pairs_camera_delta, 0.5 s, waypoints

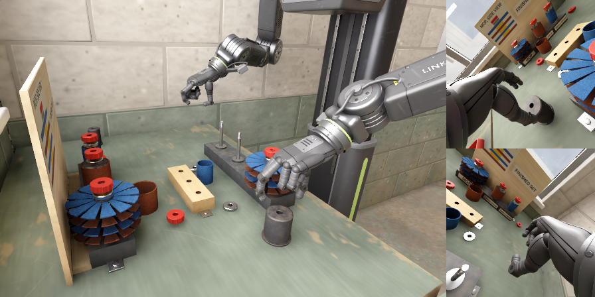R -78 -123 812, -20 93 31, -88 -3 -48, 26, tips 13 13 90, 13 66 91, 5 37 62, -8 34 55, -18 33 50. L 104 80 500, -21 92 33, 94 9 34, 66, tips 13 0 104, 20 -79 106, 5 -79 105, -8 -33 55, -18 -32 50. Base. Camera 358, 4 -92 -39

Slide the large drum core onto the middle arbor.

R: position x=+0 y=+0 z=+0 rotation rx=-0.1 ry=+0.0 rz=+0.0 grip=+1 index index_x=+0 index_y=+0 index_z=+0 middle middle_x=+0 middle_y=+0 middle_z=+0 ring ring_x=+0 ring_y=+0 ring_z=+0 little little_x=+1 little_y=+0 little_z=-1 | L: position x=-2 y=+47 z=+14 rotation rx=-0.1 ry=-2.8 rz=-0.5 thumb thumb_x=+0 thumb_y=+0 thumb_z=+0 index index_x=+0 index_y=+0 index_z=+0 middle middle_x=+0 middle_y=+0 middle_z=+0 ring ring_x=-1 ring_y=+0 ring_z=+0 little little_x=+0 little_y=+0 little_z=+0 | base forward=+0 left=+0 turn_left=+0.0
